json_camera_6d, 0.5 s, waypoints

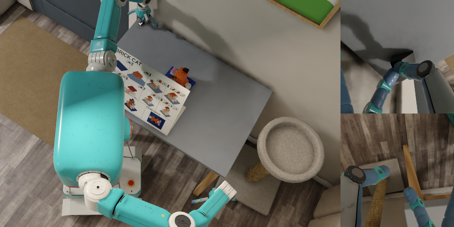R 199 400 1652, -11 39 91, -8 -92 38, 29, tips 0 -21 123, 96 0 109, 0 21 123, -96 0 108. L -155 -532 2061, -8 33 94, -43 84 -33, 0, tips 0 5 121, 87 0 116, 0 -7 121, -88 0 115. Base. Camera 1732, 11 -39 -92
{"right": {"position": [0.199, 0.400, 1.652], "rotation": [-0.991, 0.029, -0.132, -0.078, -0.920, 0.384], "gripper": 0.029, "thumb": [0.000, -0.021, 0.123], "index": [0.096, 0.000, 0.109], "middle": [0.000, 0.021, 0.123], "ring": [-0.096, 0.000, 0.108]}, "left": {"position": [-0.155, -0.532, 2.061], "rotation": [0.900, 0.429, -0.075, -0.428, 0.840, -0.334], "gripper": 0.000, "thumb": [0.000, 0.005, 0.121], "index": [0.087, 0.000, 0.116], "middle": [0.000, -0.007, 0.121], "ring": [-0.088, 0.000, 0.115]}, "base": [0.000, 0.000, 0.000]}

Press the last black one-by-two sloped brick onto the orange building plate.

{"right": {"position": [0.199, 0.400, 1.652], "rotation": [-0.991, 0.021, -0.130, -0.070, -0.920, 0.386], "gripper": 0.030, "thumb": [0.000, -0.021, 0.123], "index": [0.096, 0.000, 0.109], "middle": [0.000, 0.022, 0.123], "ring": [-0.096, 0.000, 0.108]}, "left": {"position": [-0.152, -0.496, 2.047], "rotation": [0.898, 0.434, -0.076, -0.433, 0.838, -0.333], "gripper": 0.000, "thumb": [0.000, 0.001, 0.119], "index": [0.077, 0.000, 0.122], "middle": [0.000, 0.002, 0.116], "ring": [-0.078, 0.000, 0.121]}, "base": [0.000, 0.000, 0.000]}
